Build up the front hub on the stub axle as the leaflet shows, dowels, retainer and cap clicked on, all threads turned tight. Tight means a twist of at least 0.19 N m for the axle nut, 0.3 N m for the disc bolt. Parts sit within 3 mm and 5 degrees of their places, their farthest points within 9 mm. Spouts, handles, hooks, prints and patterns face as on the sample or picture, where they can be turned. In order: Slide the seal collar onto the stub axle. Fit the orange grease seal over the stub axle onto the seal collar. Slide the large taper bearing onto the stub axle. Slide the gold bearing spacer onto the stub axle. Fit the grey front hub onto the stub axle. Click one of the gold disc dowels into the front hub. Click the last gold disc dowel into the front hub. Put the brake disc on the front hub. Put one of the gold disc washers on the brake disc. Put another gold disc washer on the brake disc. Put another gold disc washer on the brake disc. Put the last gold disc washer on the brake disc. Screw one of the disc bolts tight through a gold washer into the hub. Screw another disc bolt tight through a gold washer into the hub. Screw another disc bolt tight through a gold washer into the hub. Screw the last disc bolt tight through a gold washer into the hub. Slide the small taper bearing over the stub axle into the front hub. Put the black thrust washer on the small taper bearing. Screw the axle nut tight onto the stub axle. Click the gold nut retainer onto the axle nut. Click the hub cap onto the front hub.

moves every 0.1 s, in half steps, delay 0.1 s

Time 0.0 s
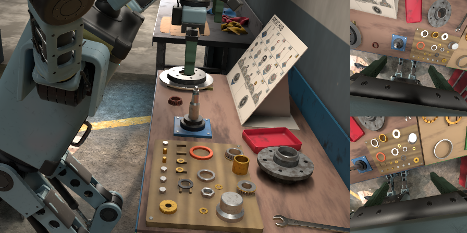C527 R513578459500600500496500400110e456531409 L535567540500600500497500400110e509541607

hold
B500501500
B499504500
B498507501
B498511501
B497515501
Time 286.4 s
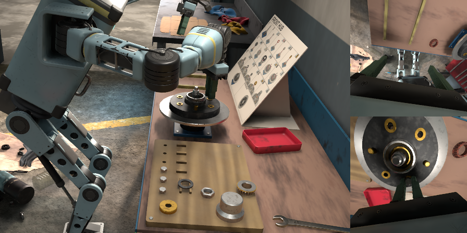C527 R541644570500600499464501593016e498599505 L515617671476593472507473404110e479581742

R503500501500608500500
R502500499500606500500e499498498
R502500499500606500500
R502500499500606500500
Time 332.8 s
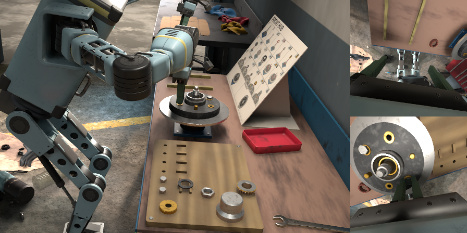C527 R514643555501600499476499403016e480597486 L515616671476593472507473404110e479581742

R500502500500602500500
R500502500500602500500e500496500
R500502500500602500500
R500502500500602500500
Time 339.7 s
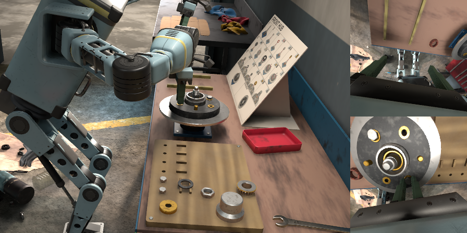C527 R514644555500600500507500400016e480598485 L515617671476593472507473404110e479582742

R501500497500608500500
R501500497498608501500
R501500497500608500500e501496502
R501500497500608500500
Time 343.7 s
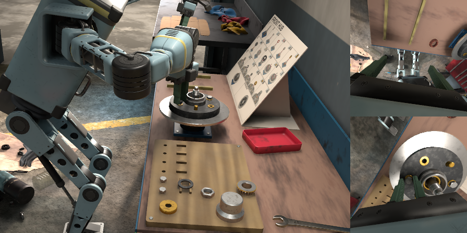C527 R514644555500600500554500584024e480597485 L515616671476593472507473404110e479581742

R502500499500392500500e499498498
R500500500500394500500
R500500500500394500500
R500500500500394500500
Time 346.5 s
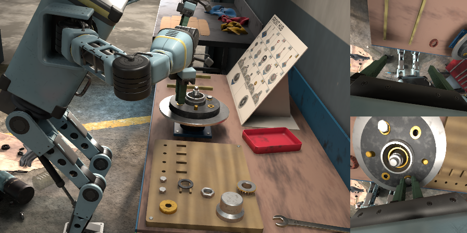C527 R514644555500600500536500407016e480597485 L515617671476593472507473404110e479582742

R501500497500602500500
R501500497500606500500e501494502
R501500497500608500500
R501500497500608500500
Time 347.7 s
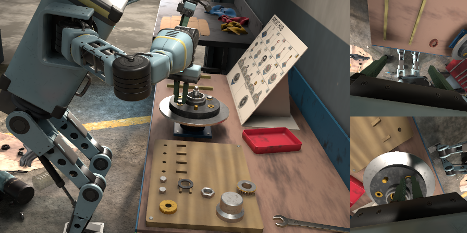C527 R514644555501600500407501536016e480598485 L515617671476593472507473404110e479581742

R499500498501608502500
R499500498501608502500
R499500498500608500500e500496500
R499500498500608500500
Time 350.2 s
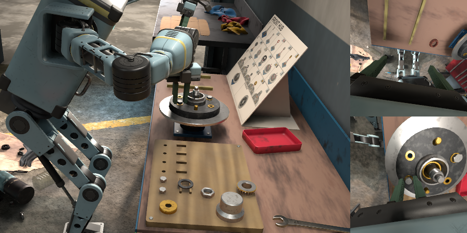C527 R514644555500600500592500539024e480597485 L515617671476593472507473404110e479581742

R500500500500394500500
R500500500500394500500e499496498
R500500500500394500500
R500500500500394500500
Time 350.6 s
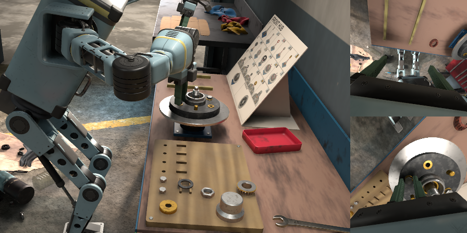C527 R514644555500600500536500593024e480597485 L515617671476593472507473404110e479581742

R500500500500392500500
R500500500500392500500e500498500
R500500500500394500500
R500500500502394499500
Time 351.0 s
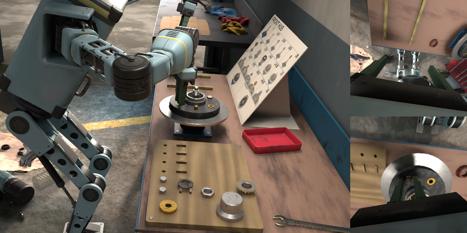C527 R514644555500600499457501590024e480597485 L515616671476593472507473404110e479581742

R500500500500394500500
R499500498500394500500e500496500
R500500500500394500500
R500500500500394500500
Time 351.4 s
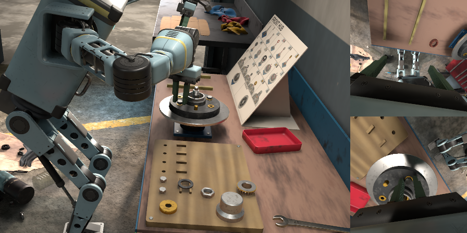C527 R514644555500600499405500531024e480597485 L515617671476593472507473404110e479581742

R500500500500394500500
R500500500500394500500e500496500
R500500500500394500500
R500500500500394500500
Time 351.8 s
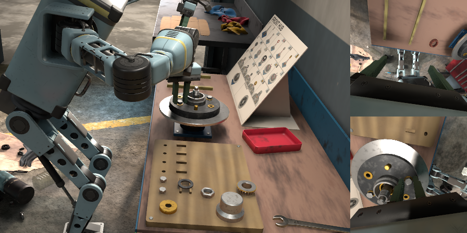C527 R514644555500600499411500454024e480598485 L515616671476593472507473404110e479581742

R500500500500394500500
R500500500500392500500e500496500
R500500500500392500500
R500500500500394500500
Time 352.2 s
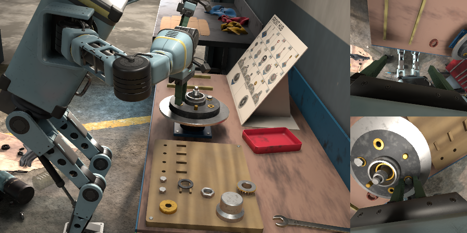C527 R514644555501600499472499404024e480598485 L515617671476593472507473404110e479581742

R500500500500402500500
R500500500500438500500
hold
hold
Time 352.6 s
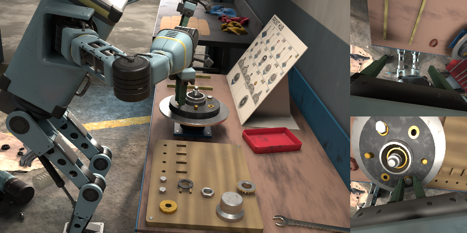C527 R514644555501600499538499407024e480598485 L515617671476593472507473404110e479581742

R500500500500500500476
hold
hold
hold
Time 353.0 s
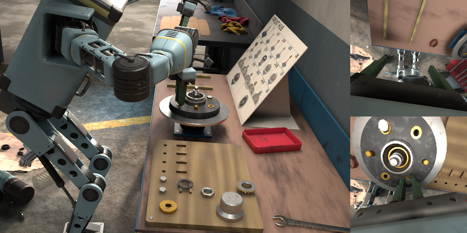C527 R514644555501600500539499408016e480598485 L515617671476593472507473404110e479581742

R502500499500508500500
R501500497500546500500e501494502
R501500497500586500500
R501500497500604500500
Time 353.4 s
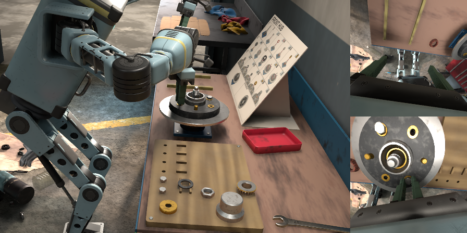C527 R514644555501600500525499403016e480598485 L515617671476593472507473404110e479581742

R501500497500606500500
R501500497500608500500e500496500
R501500497500608500500
R501500497500608500500
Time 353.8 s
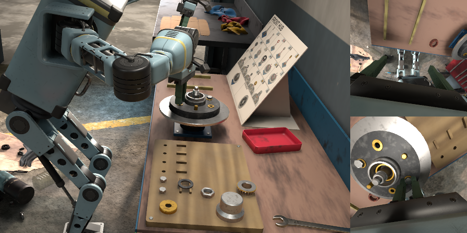C527 R514644555501600499450500414016e480598485 L515617671476593472507473404110e479581742

R501500497500608500500
R501500497500608500500e500496500
R501500497500608500500
R499500498500610500500
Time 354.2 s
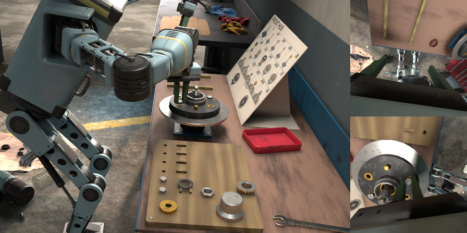C527 R514644555500600499403500476016e480598485 L515617671476593472507473404110e479582742

R499500498500610500500
R499500498500608500500e497494497
R499500498500608500500
R499500498500608500500
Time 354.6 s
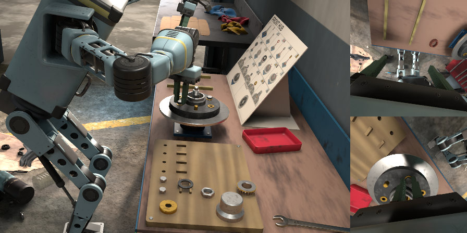C527 R514644555500600499416501554016e480597485 L515616671476593472507473404110e479581742

R499500498500608500500
R499500498500608500500
R499500498500606500500e500496500
R499500498500606500500
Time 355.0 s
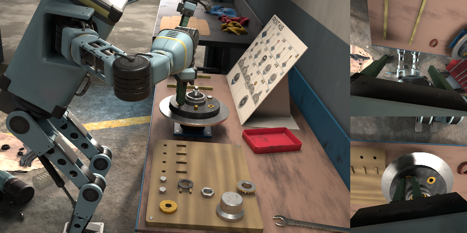C527 R515644555500600500481500598016e480598485 L515617671476593472507473404110e479581742

R499500498500606500500
R499500498500608500500
R499500498500608500500e497494497
R500500500500606500500
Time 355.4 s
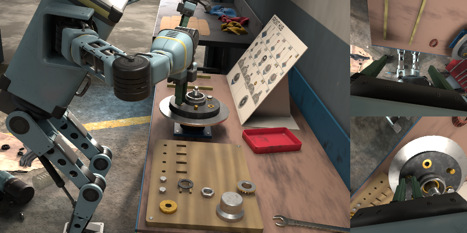C527 R514644555500600500558500581016e480598485 L515617671476593472507473404110e479582742

R500500500500606500500
R500500500500606500500
R500500500500600500500
R500500500500562500500
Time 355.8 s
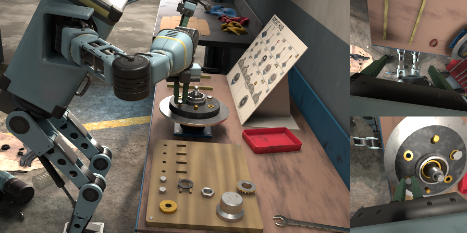C527 R514644555501600499599500515016e480598485 L515617671476593472507473404110e479581742

R500500500500522500500
hold
hold
R500500500500500500510
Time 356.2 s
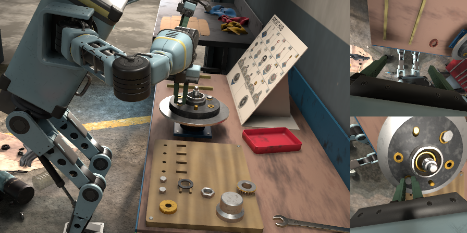C527 R514644555501600499599499487016e480598485 L515617671476593472507473404110e479581742

R500500500500500500508
hold
hold
R500500500500492500500e499492498
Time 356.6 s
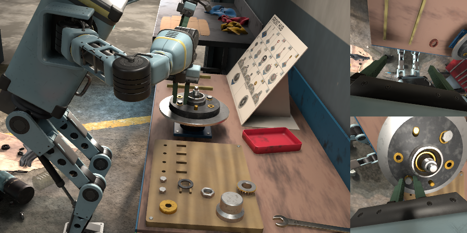C527 R514644555501600499599499486024e480598485 L515617671476593472507473404110e479581742

R500500500500454500500e499492498
R500500500500414500500
R500500500500398500500
R500500500500394500500
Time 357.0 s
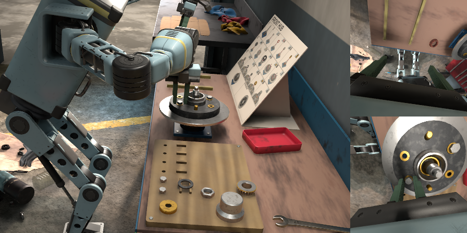C527 R514644555500600499598500520024e480597485 L515617671476593472507473404110e479582742

R500500500500394500500e500498500
R500500500500394500500
R500500500500394500500
R500500500500394500500
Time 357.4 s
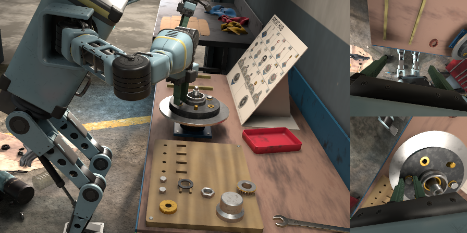C527 R514644555500600500554500584024e480597485 L515616671476593472507473404110e479582742

R500500500500394500500e500496500
R500500500500394500500
R500500500502394499500
R500500500500392500500
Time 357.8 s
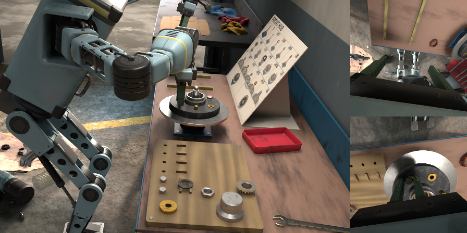C527 R514644555500600499477501597024e480597485 L515616671476593472507473404110e479581742

R500500500500392500500e499496498
R500500500500394500500
R500500500500394500500
R500500500500394500500
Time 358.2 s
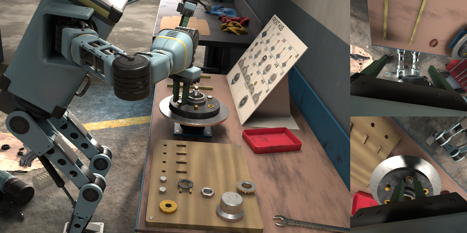C527 R514644555500600499414500550024e480597485 L515617671476593472507473404110e479581742

R500500500500394500500e500498500
R500500500500394500500
R500500500500394500500
R500502500500394500500
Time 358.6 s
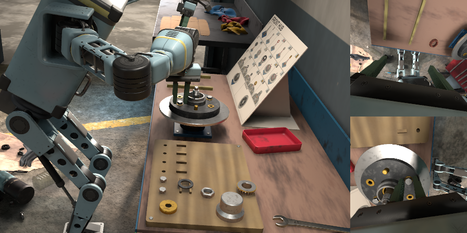C527 R514644555500600499404500473024e480598485 L515616671476593472507473404110e479581742

R500500500500394500500e500496500
R500500500500392500500
R500498500500392500500
R500500500500394500500
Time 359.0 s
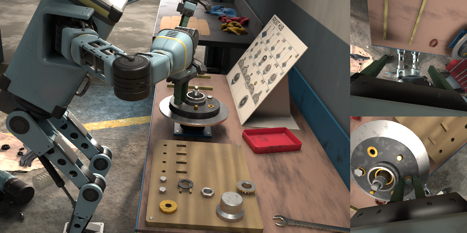C527 R514644555501600499453500412024e480598485 L515617671476593472507473404110e479581742

R500500500500394500500e500496500
R500500500500402500500
R500500500500438500500
hold
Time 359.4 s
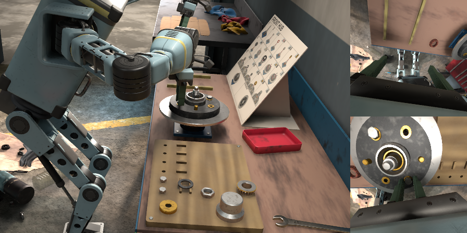C527 R514644555501600499529499404024e480598485 L515617671476593472507473404110e479581742

hold
R500500500500500500476
hold
hold
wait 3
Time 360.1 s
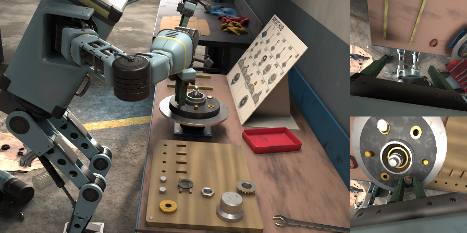C527 R514645555501600500538499408024e480598485 L515617671476593472507473404110e479581742

hold
hold
R502500499500508500500
R502500499500544500500
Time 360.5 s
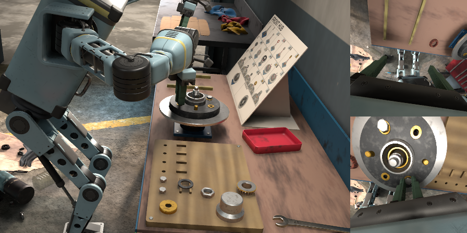C527 R514645555501600500538499408016e480598485 L515617671476593472507473404110e479581742

R502500499500584500500
R501500497500604500500e501496502
R501500497500608500500
R501500497500608500500
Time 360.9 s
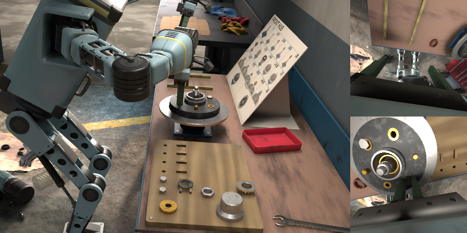C527 R514645555501600500487500401016e480598485 L515617671476593472507473404110e479581742

R501500497500606500500
R501500497500606500500e500494500
R501500497500608500500
R501500497500608500500
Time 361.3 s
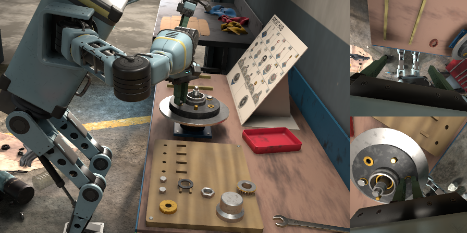C527 R514645555501600499420500441016e480598485 L515617671476593472507473404110e479581742

R499500498500606500500
R499500498500606500500
R499500498501608502500e497494497
R499500498501608502500
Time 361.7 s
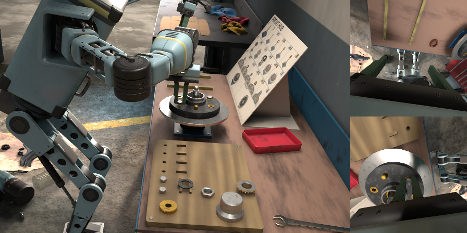C527 R514645555501600499401501517016e480598485 L515617671476593472507473404110e479582742

R499500498500608500500
R499500498500606500500
R499500498500606500500
R499500498500606500500e500494500
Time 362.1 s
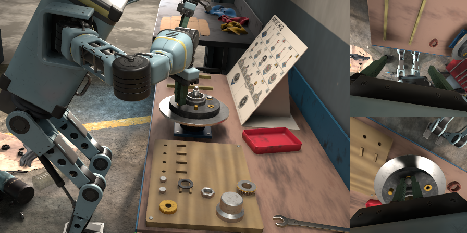C527 R514645555500600500444500583016e480598485 L515617671476593472507473404110e479581742

R499500498501606502500
R499500498501606502500
R499500498500606500500
R499500498500606500500
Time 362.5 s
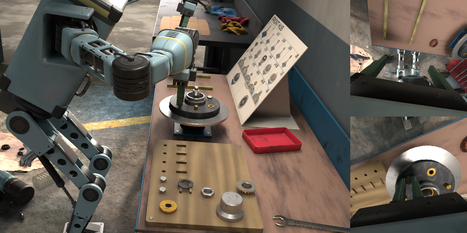C527 R514645555500600500521500598016e480598485 L515617671476593472507473404110e479581742

R499500498500608500500e501494502
R500500500500608500500
R500500500500606500500
R500500500500606500500
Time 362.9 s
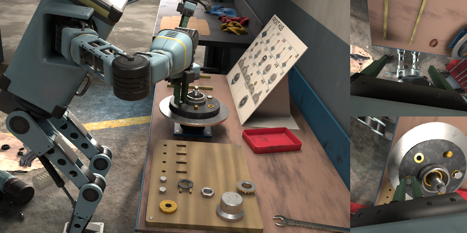C527 R514645555501600500585499552016e480597485 L515616671476593472507473404110e479581742

R500500500500598500500
R500498500500562500500e499494498
hold
hold
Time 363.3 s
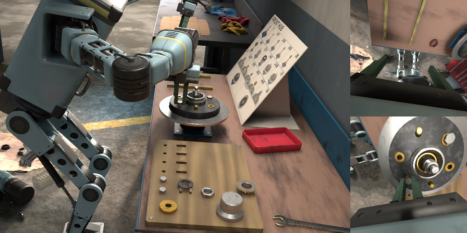C527 R514645555501600499599499489016e480598485 L515617671476593472507473404110e479581742

hold
hold
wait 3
R500498500500500500510
R500498500500500500508
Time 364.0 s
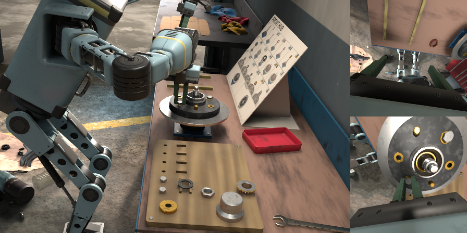C527 R514645555501600499599499488017e480597485 L515617671476593472507473404110e479581742

R500498500
hold
R500500500500476500500
R500500500500436500500
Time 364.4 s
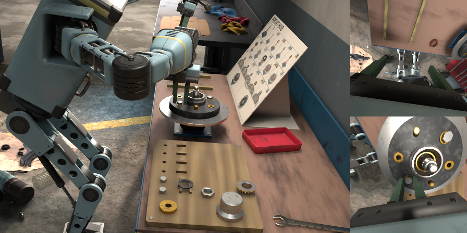C527 R514644555501600499599499490024e480597485 L515617671476593472507473404110e479581742

R500500500500408500500
R500500500500398500500
R500502500500396500500e500496500
R500502500500396500500
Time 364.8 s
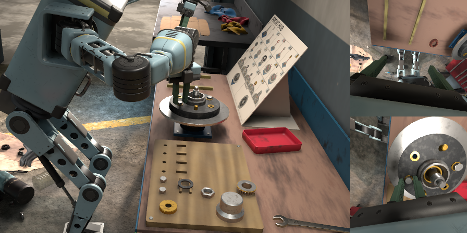C527 R514644555501600500583500555024e480598485 L515617671476593472507473404110e479581742

R500500500500396500500
R500498500500396500500
R500500500500396500500e500496500
R500500500500396500500
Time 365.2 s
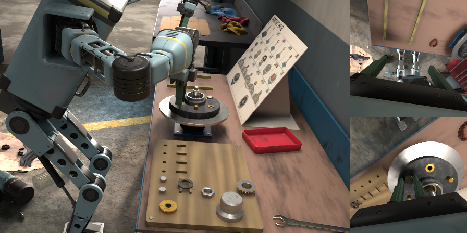C527 R514644555500600500520500598024e480598485 L515617671476593472507473404110e479582742

R500500500500396500500
R500500500500396500500
R500500500500396500500
R500500500500396500500e499496498
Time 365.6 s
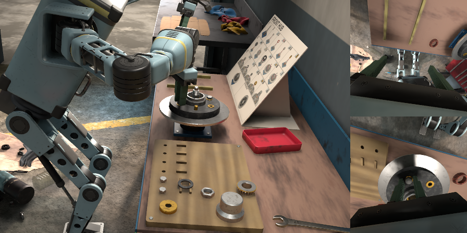C527 R514644555500600500444500583024e480598485 L515617671476593472507473404110e479581742

R500500500500398500500
R500500500500398500500
R500500500500420500500
R500500500500460500500
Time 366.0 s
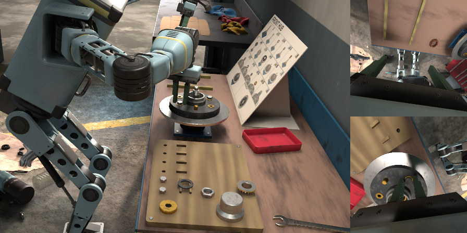C527 R514644555500600499402500522024e480598485 L515617671476593472507473404110e479582742

hold
hold
R500500500500502500476
hold
